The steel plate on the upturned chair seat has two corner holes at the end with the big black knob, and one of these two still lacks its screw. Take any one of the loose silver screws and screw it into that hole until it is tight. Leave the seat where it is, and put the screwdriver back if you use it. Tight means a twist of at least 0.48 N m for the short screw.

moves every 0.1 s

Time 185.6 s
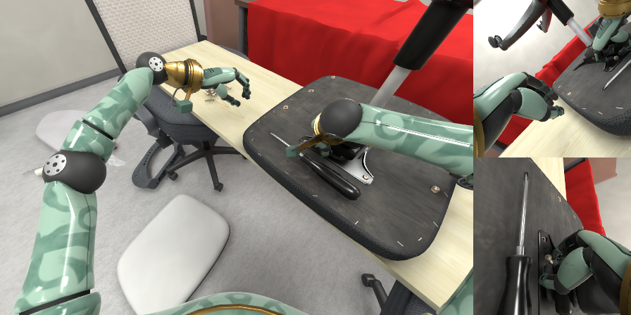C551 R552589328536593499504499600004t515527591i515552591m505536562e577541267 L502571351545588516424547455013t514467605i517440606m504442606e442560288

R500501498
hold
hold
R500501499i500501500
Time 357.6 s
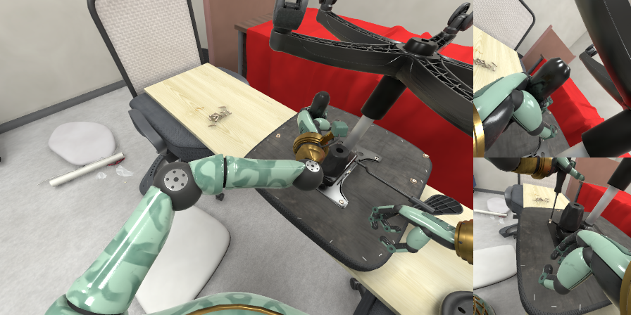C551 R570601281449586492485501599005t515527590i515552592m505536562e599595217 L555570341584500554554491416000t493485601i516472562m505472560e478565286

Li501498495
Li501498495
Li500498495
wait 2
L500501496500508500500
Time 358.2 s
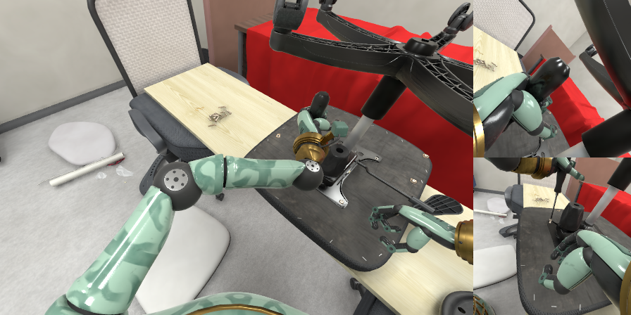C551 R570601281449586492485501599005t515527590i515552592m505536562e599595217 L555571340585500553553491415001t493485601i516471561m504472559e478565286

L501501494500516500500
L500501494500519499500
L500501493500520499500
L501502493499520500500
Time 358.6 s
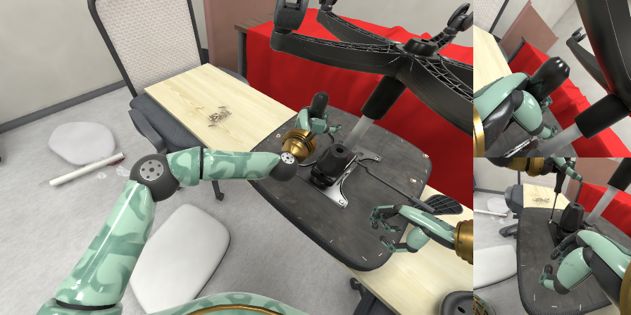C551 R570601281449586492485501599005t515527590i515552592m505536562e599595217 L556571337596500527527491404001t493485601i516471561m504472559e469564289

L501502493500520500500
L500502493500520499500
L499502493500520499500
R499500500 L498501493500520499500
